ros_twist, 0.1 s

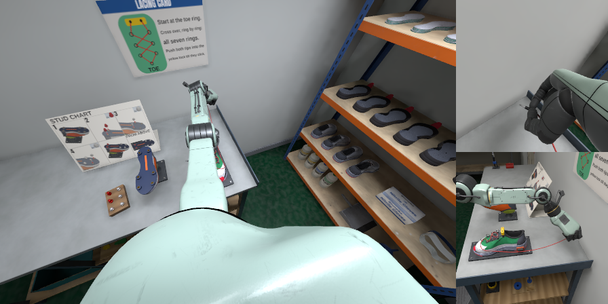R 902 -315 121, 33 12 -94, 36 -93 0, 0, tips 22 46 129, 25 64 131, 8 54 75, -14 52 67. Base. Camera 94 -35 752, 51 -28 -81, -48 -88 0

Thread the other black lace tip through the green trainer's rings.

twist: {linear: {x: 0.001, y: 0.000, z: 0.095}, angular: {x: 0.00, y: 0.00, z: 0.00}}
gripper: {position: 0.000}
thumb: {thumb_x: 0.000, thumb_y: 0.000, thumb_z: 0.000}
index: {index_x: 0.000, index_y: 0.000, index_z: 0.000}
middle: {middle_x: 0.000, middle_y: 0.000, middle_z: 0.000}
ring: {ring_x: 0.000, ring_y: 0.000, ring_z: 0.000}
cmd_vel: {linear: {x: 0.000, y: 0.000}, angular: {z: 0.00}}
